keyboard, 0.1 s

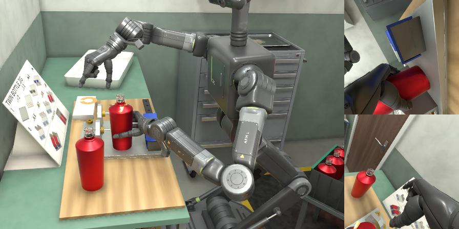R -241 466 1093, -18 97 -14, -75 -23 -62, 62, tips 15 -4 124, 15 102 125, 6 44 75, -10 40 66, -22 39 60. L -165 665 1128, -94 33 10, -13 -5 -99, 71, tips 15 -3 125, 21 -92 128, 4 -86 126, -13 -89 121, -29 -104 103. Base. Camera 762, 2 46 89, 100 -5 0

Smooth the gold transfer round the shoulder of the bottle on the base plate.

R> d11 f1 s1 k1 e1 j1 x18 thumb 0 2 0 index 0 -4 1 L> d1 s1 q2 x15
